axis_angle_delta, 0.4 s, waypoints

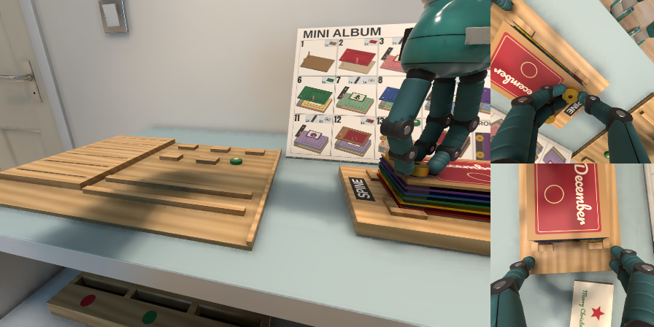R 554 -149 896, -7 37 -93, 97 25 3, 114, tips 0 -66 146, 12 65 147, -12 65 147. L 481 -1 935, 1 0 -100, -80 61 -1, 15, tips 0 16 146, 12 -17 146, -12 -16 147. Base. Head 30 21. Camera 185 46 1019, 81 47 -36, 50 -87 0

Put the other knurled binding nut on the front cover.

right position: 0.0 -0.1 -0.5; rotation: -0.23 -0.96 0.14 0.7; gripper: 11.2; thumb: 0.0 0.2 0.0; index: 0.0 0.1 0.0; middle: 0.0 -0.1 0.0
left position: 0.2 0.0 0.0; rotation: 0.01 -0.02 -1.00 51.2; gripper: 0.0; thumb: 0.0 -0.6 -0.2; index: 0.0 0.4 -0.1; middle: 0.0 0.4 -0.1
base: 0.0 0.0 0.0
head: 0.1 -0.1
